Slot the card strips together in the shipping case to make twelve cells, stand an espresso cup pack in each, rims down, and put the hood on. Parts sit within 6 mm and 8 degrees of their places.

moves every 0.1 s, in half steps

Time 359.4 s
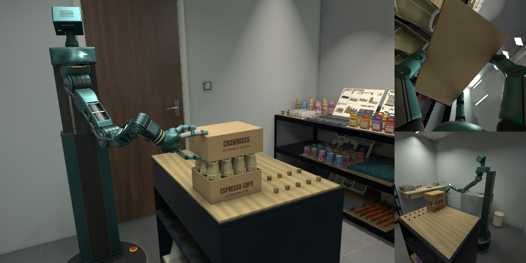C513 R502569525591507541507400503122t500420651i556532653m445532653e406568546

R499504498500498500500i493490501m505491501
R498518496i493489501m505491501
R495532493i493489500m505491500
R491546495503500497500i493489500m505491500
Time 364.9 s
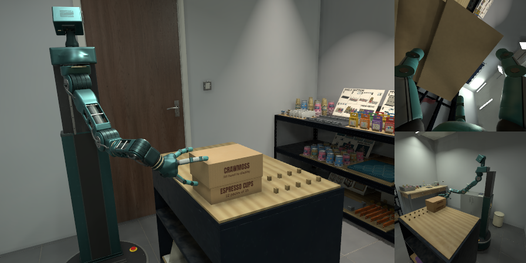C513 R498595522590512542511401505148t500415652i573542652m427542653e402572547

R456492480t500501501
R453490477
R461492480
R472494486
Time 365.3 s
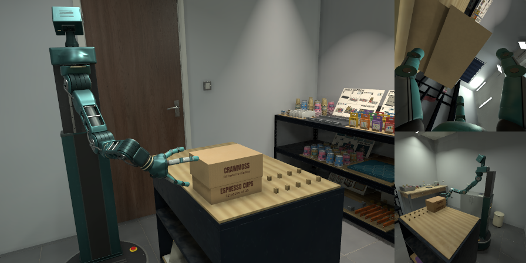C513 R489594518590512541511401505148t500415653i573542653m427542653e397574546

R486496493
R496498500
hold
hold
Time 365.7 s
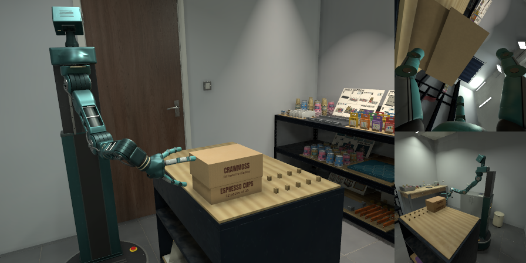C513 R487593517590512542511401505148t500415653i573542653m427542653e396575546

R483490492
R466480482
R452472475
R450470476
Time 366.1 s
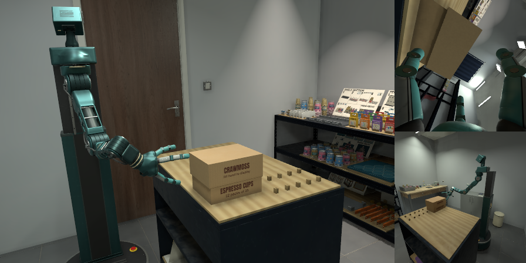C513 R480589514590512541511401505148t500415653i573542653m427542653e393575544

R459474481
R470482487
R486492493
hold
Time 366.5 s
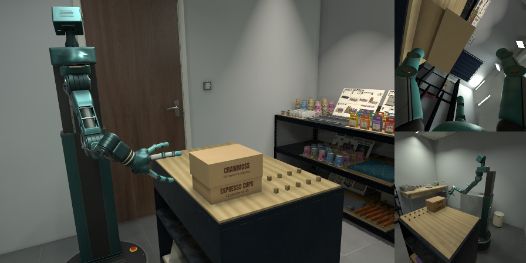C513 R475586511590512542511401505148t500415653i573542653m427542653e390576543

R500500500
hold
hold
hold
